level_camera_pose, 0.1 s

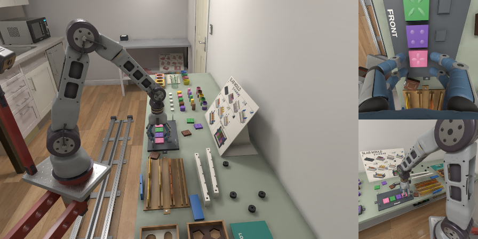R -113 660 959, 0 100 2, 100 0 8, 50, tips 18 -33 146, 18 33 146, -18 33 146, -18 -33 146. Base. Camera 708, -1 50 86, 100 1 0
R472665490500600502600500508050t500500500i500500500m500500500r500500500 B500500500

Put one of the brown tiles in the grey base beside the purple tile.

R471655485499600502600501500051
